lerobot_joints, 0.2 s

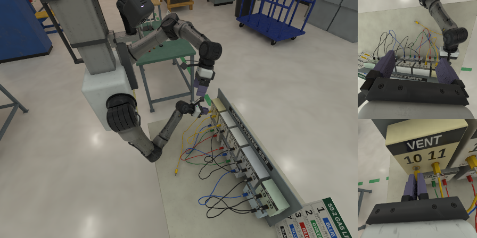R joints 5 -4 -32 117 -31 -69 -152, 499 -43 224, 88 -2 -47, -2 -100 0, 6. L joints 117 -2 -97 80 140 -79 64, 400 -165 524, -34 -21 -92, 17 94 -28, 94. Torso joints 511. Base. Camera 175 -768 1033, 13 66 -74, 96 -26 -6
{"right_j1.pos": 5.4, "right_j2.pos": -4.2, "right_j3.pos": -31.6, "right_j4.pos": 117.0, "right_j5.pos": -31.3, "right_j6.pos": -69.1, "right_j7.pos": -151.6, "right_grip.pos": 6, "left_j1.pos": 116.8, "left_j2.pos": -2.5, "left_j3.pos": -97.3, "left_j4.pos": 79.6, "left_j5.pos": 140.3, "left_j6.pos": -78.9, "left_j7.pos": 64.2, "left_grip.pos": 100, "t1.pos": 510.9, "forward.pos": 0.0, "left.pos": 0.0, "turn_left.pos": 0.0}

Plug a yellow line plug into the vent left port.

{"right_j1.pos": 6.4, "right_j2.pos": -4.4, "right_j3.pos": -31.3, "right_j4.pos": 115.9, "right_j5.pos": -30.9, "right_j6.pos": -68.8, "right_j7.pos": -151.5, "right_grip.pos": 0, "left_j1.pos": 116.8, "left_j2.pos": -2.5, "left_j3.pos": -97.3, "left_j4.pos": 79.6, "left_j5.pos": 140.3, "left_j6.pos": -79.0, "left_j7.pos": 64.1, "left_grip.pos": 100, "t1.pos": 510.9, "forward.pos": -0.1, "left.pos": 0.0, "turn_left.pos": 0.0}
